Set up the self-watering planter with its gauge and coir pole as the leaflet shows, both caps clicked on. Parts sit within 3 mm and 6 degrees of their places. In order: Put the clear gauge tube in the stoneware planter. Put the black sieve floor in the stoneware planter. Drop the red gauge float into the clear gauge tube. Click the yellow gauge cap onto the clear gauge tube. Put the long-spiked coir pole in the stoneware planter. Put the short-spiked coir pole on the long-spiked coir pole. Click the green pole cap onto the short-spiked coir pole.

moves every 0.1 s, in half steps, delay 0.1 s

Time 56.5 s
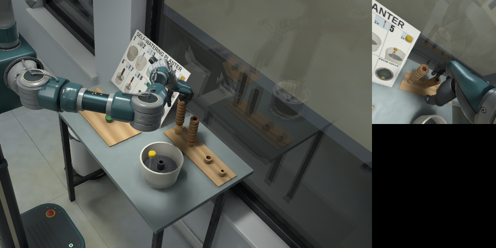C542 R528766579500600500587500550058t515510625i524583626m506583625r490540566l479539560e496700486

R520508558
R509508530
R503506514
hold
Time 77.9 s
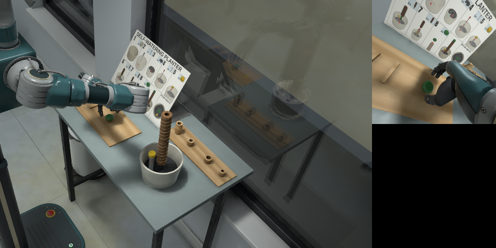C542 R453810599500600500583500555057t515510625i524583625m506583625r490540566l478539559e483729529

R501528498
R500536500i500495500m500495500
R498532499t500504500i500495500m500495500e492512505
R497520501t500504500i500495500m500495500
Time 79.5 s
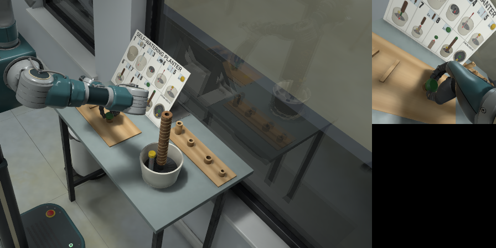C542 R453810599500600500583500555034t515521624i523570625m506571625r490540562l479539556e484729528

R509398479500502500500t500510498m500494498r500500497l500501498e530440479
R517394463498504499500t500512498i499494499r500500497l500500498e534432465
R524396449498506499500t501513498i499493499m500493498l500500498
R529402440498508499500r500501498l500501498
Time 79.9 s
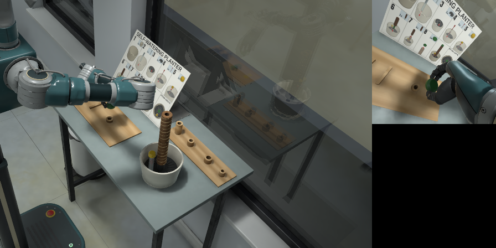C542 R457789592500600500585500553033t515521624i524569625m506570625r490540559l479540553e490716521

R533410431500510500500l500501498
R535414427500510500500e524440418
R538418422498510499500r499501499l500501499
R540420423498508499500
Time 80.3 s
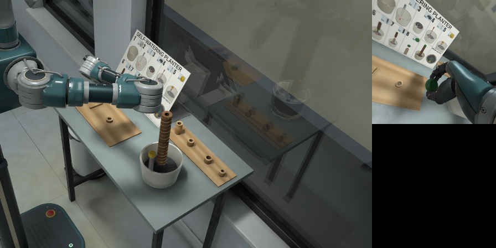C542 R464771577500600501588499547033t515521624i524569626m506570625r490541557l478541551e495704504

R544424421497508501500
R547426423497510501500r500501499
R552428424500510500500e485460376
R555430426500508500500e473462376
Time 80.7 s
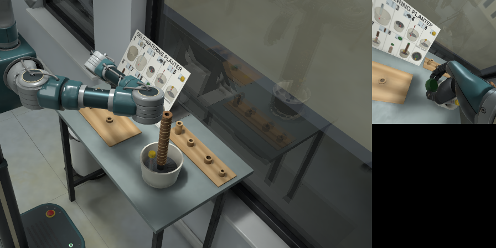C542 R474756561500600500591500541033t515521624i524569626m506570625r490542556l478542551e495696481

R561430427498508499500
R564432430498510499500
R569436433498510499500
R574438436500510500500
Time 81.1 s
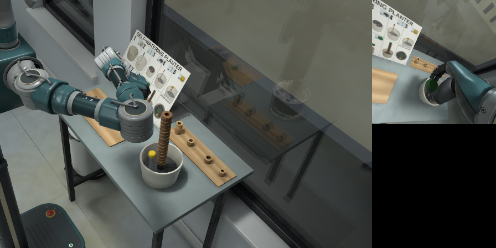C542 R488742546500600500594500535033t515521624i524569626m506570625r490542556l478542551e487692457

R578440438500508500500
R581442438499508497500
R579448439499508497500
R576454442
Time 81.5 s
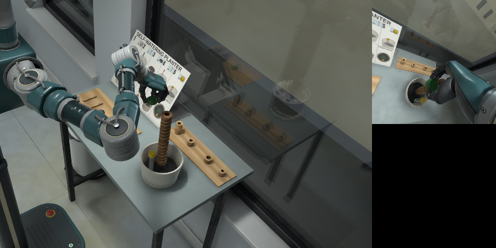C542 R504731533500600500595500530033t515521624i524569626m506570625r490542556l478542551e478694443

R559472457
R537488472
R519498486
hold
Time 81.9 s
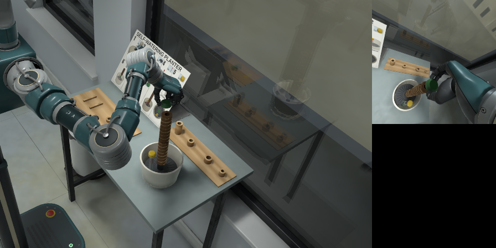C542 R514727526500600500596500529033t515521624i524569626m506570625r490542556l478542551e475695438

R501500498
hold
hold
R494498501
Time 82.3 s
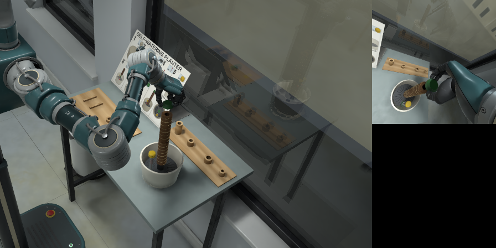C542 R514727525500600500596500529033t515521624i524569626m506570625r490542556l478542551e474696438

hold
hold
R497498501
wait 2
R498518503
R500536504
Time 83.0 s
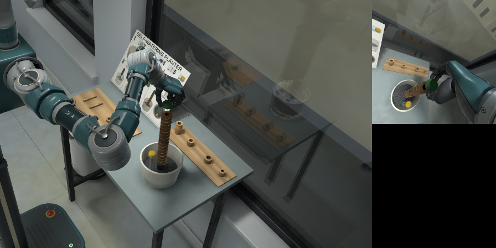C542 R514727525500600500596500529033t515521624i524569626m506570625r490542556l478542551e474696438

R498542503
R497534501t502513497i499494498
R496526500
R497518501
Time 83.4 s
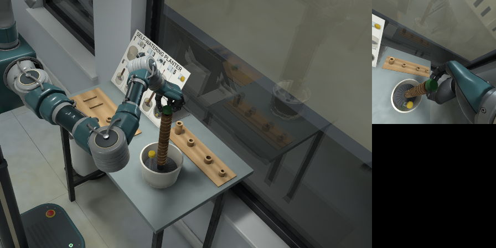C542 R515736526500600500596500529033t516521624i524569625m506570625r490542556l478542551e474697437

R496510502
hold
hold
hold
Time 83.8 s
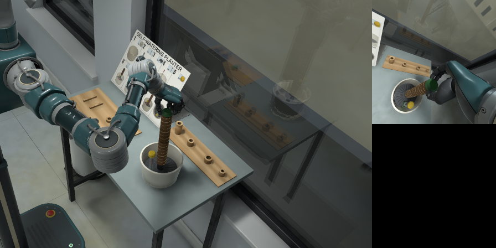C542 R515737526500600500596500529033t516522624i524569625m506570625r490542556l478542551e474697437

R497500501t502521495i499490498m499490497
R497502501t503530491i498485496m499485495
R497508501t503531490m499485494
R496512500t503531490i498484495m500485494
R496518500t503531490
R496522500m500485495
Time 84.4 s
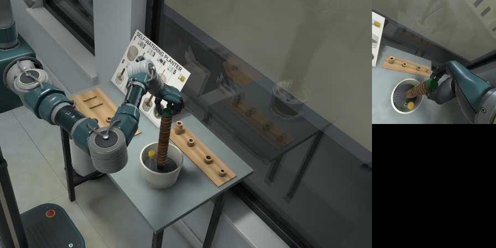C542 R515738526501600500596499529031t516522624i524568625m506569625r490542556l478542551e474697437

hold
R498520499
R498520499
hold
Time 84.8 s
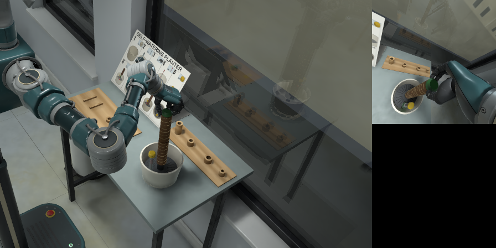C542 R515738526501600501596499529031t516522624i524568625m506569625r490542556l478542551e474697437

hold
R497512501
R497504501
R497496501
R497488501
hold
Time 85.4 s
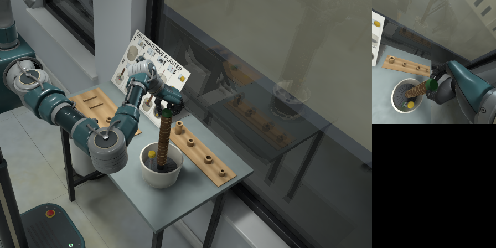C542 R515738526500600500596500529031t516522624i524568625m506569625r490542556l478542551e474697437

R494490501
hold
hold
hold
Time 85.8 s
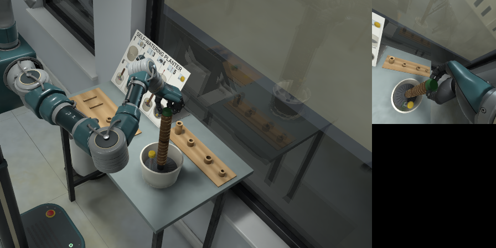C542 R515736526500600500596500529031t516522624i524568625m506569625r490542556l478542551e474697437

hold
hold
R497504501
R497508501
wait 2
